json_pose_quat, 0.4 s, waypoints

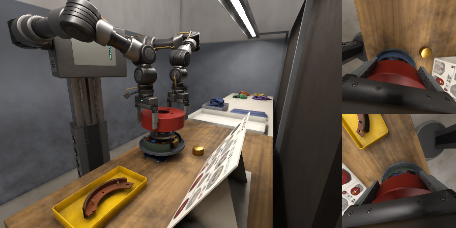R 483 65 185, 0 -1 -100, -100 -1 0, 110. L 482 268 185, -1 0 -100, 100 1 -1, 110. Base. Camera 1053 -340 425, -69 67 -27, 70 72 2
{"right": {"position": [0.483, 0.065, 0.185], "rotation": [0.004, 0.710, -0.704, 0.001], "gripper": 0.110}, "left": {"position": [0.482, 0.268, 0.185], "rotation": [0.002, -0.705, -0.709, 0.003], "gripper": 0.110}, "base": [0.000, 0.000, 0.000]}

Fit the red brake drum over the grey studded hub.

{"right": {"position": [0.480, 0.078, 0.195], "rotation": [-0.008, 0.705, -0.710, -0.008]}, "left": {"position": [0.481, 0.251, 0.195], "rotation": [-0.011, -0.708, -0.706, 0.008]}, "base": [0.000, 0.000, -0.003]}
